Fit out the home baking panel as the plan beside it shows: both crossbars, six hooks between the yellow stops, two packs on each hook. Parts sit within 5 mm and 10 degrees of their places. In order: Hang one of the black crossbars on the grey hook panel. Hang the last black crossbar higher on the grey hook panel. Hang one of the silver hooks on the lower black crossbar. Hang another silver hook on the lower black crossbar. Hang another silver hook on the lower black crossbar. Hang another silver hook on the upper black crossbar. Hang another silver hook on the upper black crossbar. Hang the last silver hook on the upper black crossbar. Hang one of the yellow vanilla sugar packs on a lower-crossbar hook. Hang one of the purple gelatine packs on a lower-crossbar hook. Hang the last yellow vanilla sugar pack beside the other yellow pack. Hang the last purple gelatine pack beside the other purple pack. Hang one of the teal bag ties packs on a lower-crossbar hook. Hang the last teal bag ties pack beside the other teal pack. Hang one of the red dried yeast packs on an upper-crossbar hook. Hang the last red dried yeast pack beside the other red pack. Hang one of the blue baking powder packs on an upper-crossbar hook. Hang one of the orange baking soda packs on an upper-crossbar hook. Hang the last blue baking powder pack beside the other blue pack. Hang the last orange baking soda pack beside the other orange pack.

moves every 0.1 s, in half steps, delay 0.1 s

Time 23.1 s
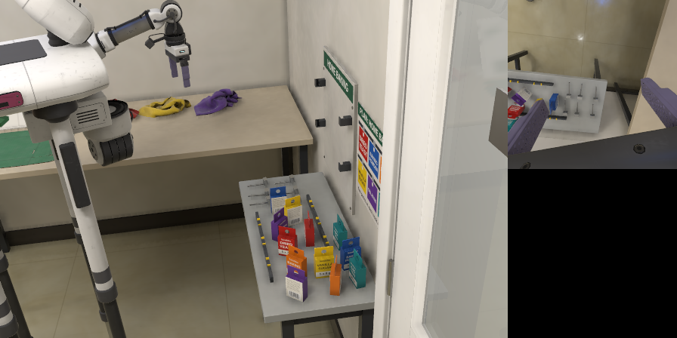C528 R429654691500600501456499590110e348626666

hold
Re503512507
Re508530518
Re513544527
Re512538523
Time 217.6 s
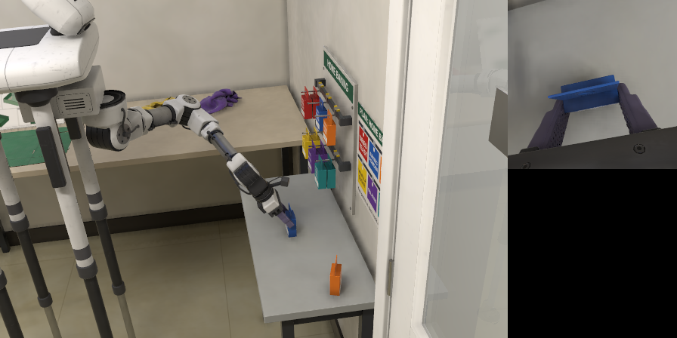C528 R515759629556582507512501401055e429681692

R509428521
R513414539
R518406552
R521408558
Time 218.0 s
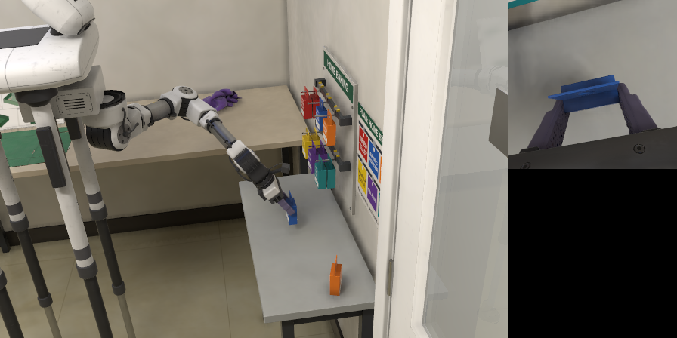C528 R517746633556582507512501401055e427672695

R523408560
R523408560
R523408560
R523408562
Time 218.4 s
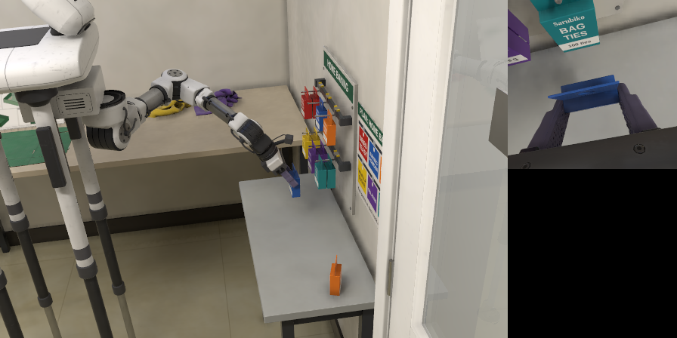C528 R521727645556582507512501401055e421657699

R523408560
R523408560
R523408560
R523408560
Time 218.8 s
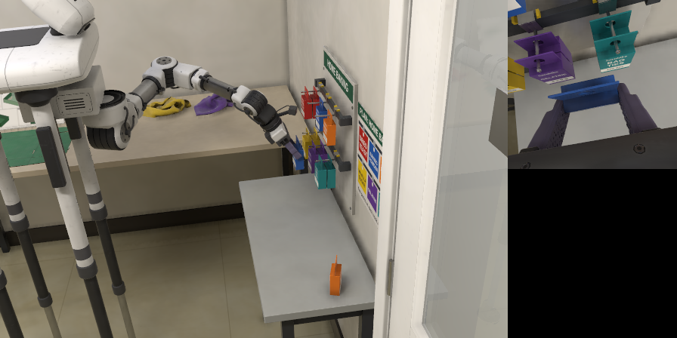C528 R525707657556582507512501401055e415647700

R521412558
R519418554
R515434544e495474495
R512454531
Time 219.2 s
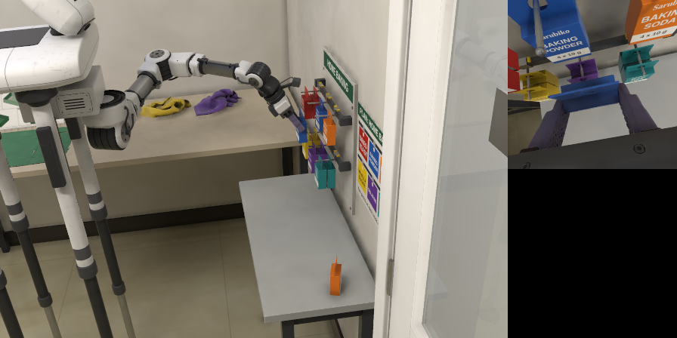C528 R529689669556583507512500401055e412641700

R508478515
hold
R500500500
hold
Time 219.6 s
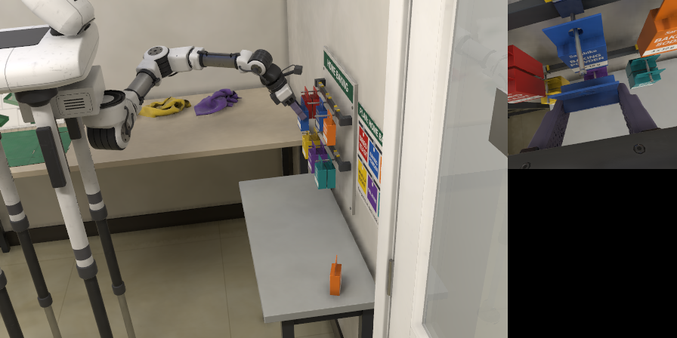C528 R531683673556583507512500401055e412639699

R502500500
R512500501
R522502501
R529502503
R530502502500500498500
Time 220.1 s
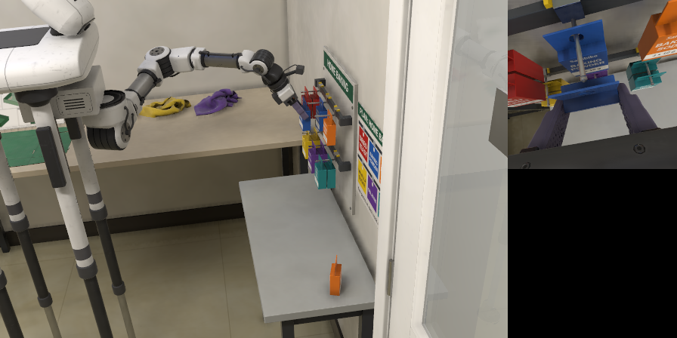C528 R533683673556583507512500401055e414639698

R529504503
R523508503
R514506502
R504502502
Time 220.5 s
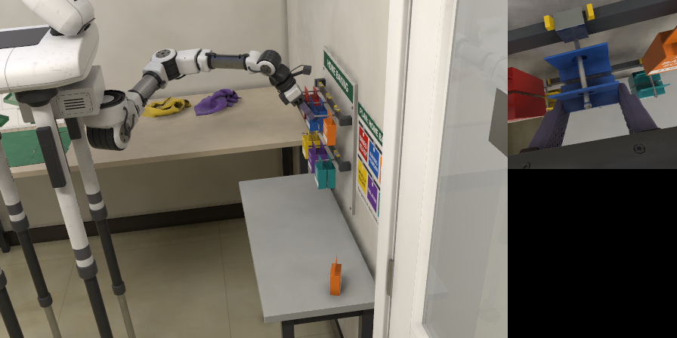C528 R538684674557582507512500401055e418641697

hold
hold
hold
hold
R500500500500500500519
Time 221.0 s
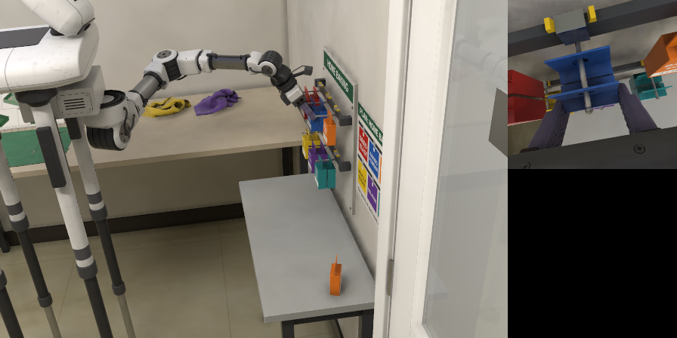C528 R539684674557582507512500401055e419642697

hold
hold
hold
hold
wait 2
